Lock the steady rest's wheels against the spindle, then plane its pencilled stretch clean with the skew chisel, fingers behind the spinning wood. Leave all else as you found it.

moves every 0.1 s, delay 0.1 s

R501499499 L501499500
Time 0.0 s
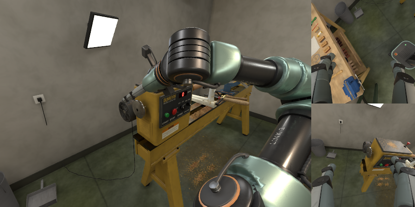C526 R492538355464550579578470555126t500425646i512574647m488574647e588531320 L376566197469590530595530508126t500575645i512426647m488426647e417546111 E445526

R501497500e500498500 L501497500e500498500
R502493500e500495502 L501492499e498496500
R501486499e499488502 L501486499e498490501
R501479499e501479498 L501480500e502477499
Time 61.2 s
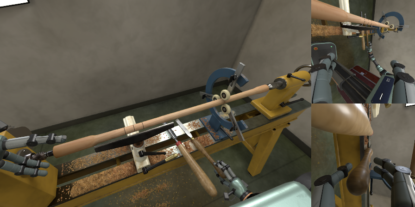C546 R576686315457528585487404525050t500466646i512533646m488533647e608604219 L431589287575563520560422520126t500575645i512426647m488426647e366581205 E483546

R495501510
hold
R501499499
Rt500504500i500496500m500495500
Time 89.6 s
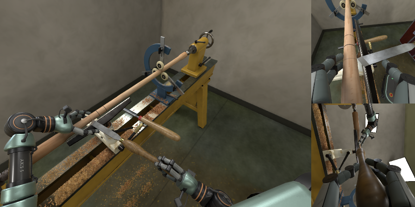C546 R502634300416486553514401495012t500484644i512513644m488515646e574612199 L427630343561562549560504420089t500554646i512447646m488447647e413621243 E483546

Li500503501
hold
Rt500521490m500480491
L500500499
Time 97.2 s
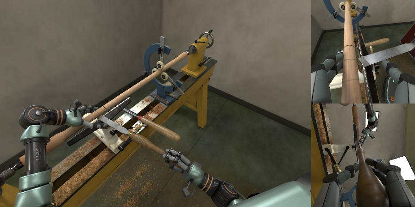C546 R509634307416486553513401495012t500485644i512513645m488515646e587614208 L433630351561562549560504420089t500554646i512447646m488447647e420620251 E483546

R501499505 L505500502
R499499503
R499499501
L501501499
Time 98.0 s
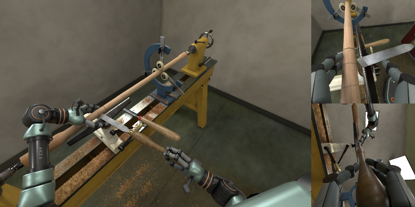C546 R510634309416486553513401495012t500485644i512513645m488515646e588614210 L435630353561562550560504420090t500554646i512447646m488446647e422620252 E483546

L501501500
R500499500
R500499500 L501501499i500505501
L501501499
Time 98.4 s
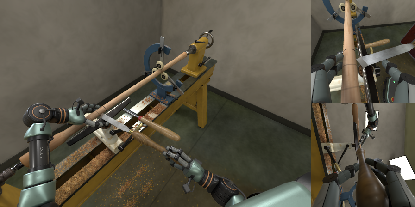C546 R510634310416486553513401495012t500485644i512513644m488515646e588614210 L435630353561562550560504420090t500554646i512447646m488447647e422620253 E483546

R500498500
R500498500 L501501499i500505501
R500499500 L501501499
L501501500
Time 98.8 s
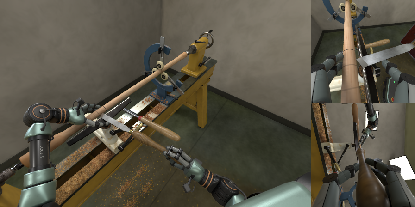C546 R510634310416486553513401495012t500485644i512513645m488515646e589614210 L435630353561562550560504420090t500554646i512447647m488446647e422620253 E483546

R500499501
L502501500
R500499500
R500499500
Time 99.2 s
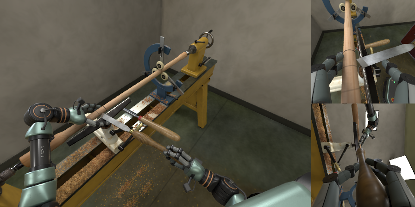C546 R511634311416486553513401495012t500485643i512513644m488515646e589614211 L436630354561562550560504420090t500554646i512447647m488447647e422620253 E483546

R500499500 L501502499
R500499500
R500499500 L502501499
R500499500
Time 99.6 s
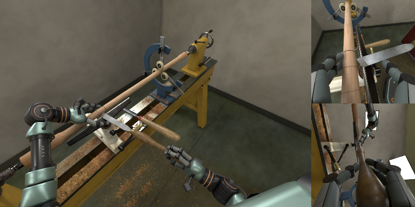C546 R511634311416486553513401495012t500485643i512513644m488515646e589614211 L436630354561562550560504420090t500554646i512447647m488447647e423620253 E483546

R500499500 L501501500
R500499501 L501502500
hold
R501499500 L502501499
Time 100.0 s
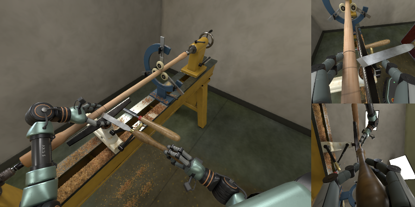C546 R511634311416486553513401495012t500485643i512513644m488515646e590614212 L436630354561562550560504420090t500554646i512447647m488447647e423619254 E483546

R502499498
R503499499 L502501500
R505499501 L504501502
R505499503 L505501503
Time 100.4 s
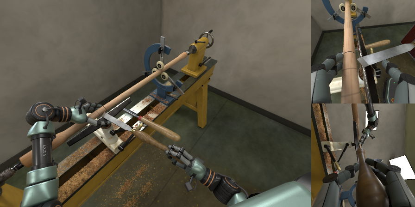C546 R512634311416486553513401495012t500485643i512513645m488515646e591614212 L437630355561562550560504420090t500554646i512447647m488447647e424619254 E483546

R502499504 L504501502
R499499503 L502501501
L501502500
R499499500 L501502499
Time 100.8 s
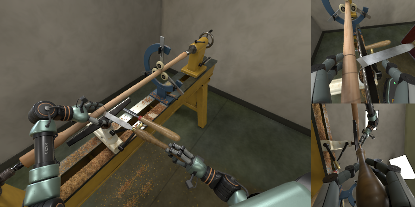C546 R513634313416486553513401495012t500485643i512513644m488515646e592614214 L438630356561562550560504420090t500554646i512447647m488446647e424619255 E483546

R500499500 L501501499
hold
R500499501 L501502500i500505500
L502501500
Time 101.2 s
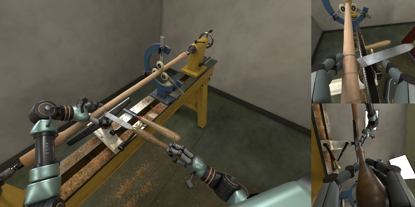C546 R513634313416486553513401495012t500485643i512513644m488515646e592614214 L438630356561562550560504420090t500554646i512447647m488447647e425619255 E483546

R500499500
R500499500 L501501500
hold
R500499500 L501501499
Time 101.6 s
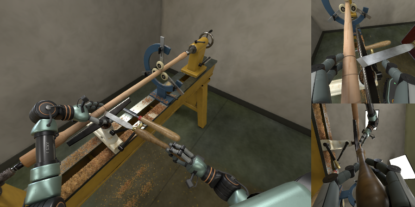C546 R513634314416486553513401495012t500485643i512513644m488515646e593614215 L438630357561562550560504420090t500554646i512447646m488447647e425619256 E483546

R500499500 L502501499i500504501
R501499500
L501502500
R500499500 L501501500
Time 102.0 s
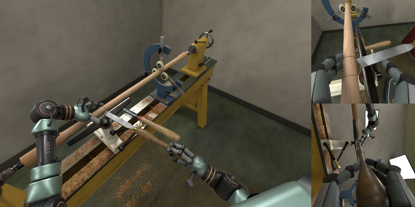C546 R514634314416486553513401495012t500485643i512513644m488515646e593614215 L439630357561562550560504420090t500554646i512447646m488446647e425619256 E483546

R500499500
R501499500 L501501499
L501501499
R500499500 L501501500
